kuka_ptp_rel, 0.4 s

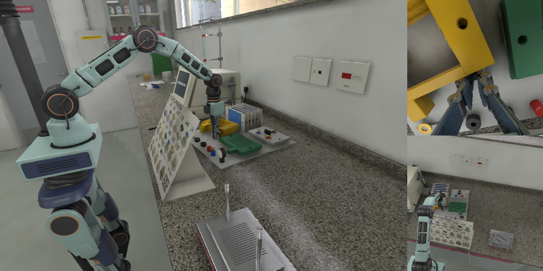R joints -10 55 2 73 -2 51 3, 631 117 28, 0 0 -100, 16 -99 0, 9. Torso joints 450. Base. Camera 268 -865 498, 27 87 -41, 95 -32 -7

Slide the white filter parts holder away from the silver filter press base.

PTP_REL {A1 0.03, A2 -0.92, A3 -0.09, A4 1.65, A5 0.02, A6 -0.74, A7 0.20}
GRIP(0.0)
SET_base({forward 0.1, left 0.2, turn_left 0.05})
